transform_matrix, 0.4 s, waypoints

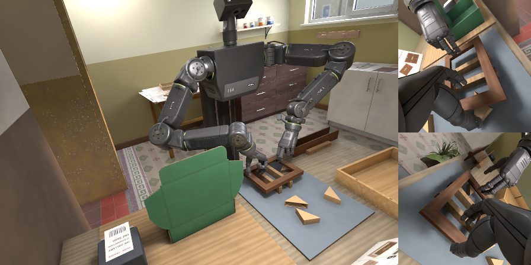R 377 -141 909, 14 -17 -98, 1 98 -17, 44, tips 13 11 104, 20 68 105, 5 67 105, -8 34 55, -18 33 50. L 363 33 913, -4 13 -99, -32 94 14, 64, tips 13 -1 104, 20 -78 105, 5 -77 105, -8 -34 55, -18 -33 50. Base. Camera 909 -593 1442, -83 36 -43, 46 88 -13
right matrix: -0.990 0.009 0.140 0.377 -0.015 0.985 -0.172 -0.141 -0.139 -0.173 -0.975 0.909; gripper: 0.044; thumb: 0.013 0.011 0.104; index: 0.020 0.068 0.105; middle: 0.005 0.067 0.105; ring: -0.008 0.034 0.055; little: -0.018 0.033 0.050
left matrix: -0.948 -0.315 -0.042 0.363 -0.318 0.939 0.129 0.033 -0.001 0.136 -0.991 0.913; gripper: 0.064; thumb: 0.013 -0.001 0.104; index: 0.020 -0.078 0.105; middle: 0.005 -0.077 0.105; ring: -0.008 -0.034 0.055; little: -0.018 -0.033 0.050
base: 0.000 0.000 0.000

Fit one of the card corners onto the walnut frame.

right matrix: -0.990 0.009 0.140 0.376 -0.015 0.985 -0.171 -0.141 -0.139 -0.172 -0.975 0.879; middle: 0.005 0.068 0.105; ring: -0.009 0.033 0.055; little: -0.018 0.033 0.049
left matrix: -0.948 -0.315 -0.042 0.363 -0.318 0.939 0.129 0.033 -0.001 0.135 -0.991 0.913; middle: 0.005 -0.078 0.105
